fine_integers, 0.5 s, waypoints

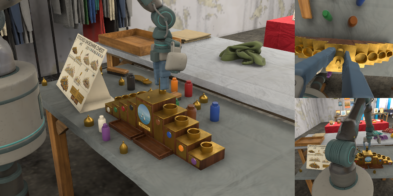R 591 -166 906, 0 0 -100, -2 -100 0, 24. Base. Camera 45 -1201 1340, 39 84 -38, 90 -43 -3
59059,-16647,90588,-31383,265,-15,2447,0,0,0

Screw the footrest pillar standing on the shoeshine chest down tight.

59164,-16543,90329,-31456,342,-6,3560,2,-2,0
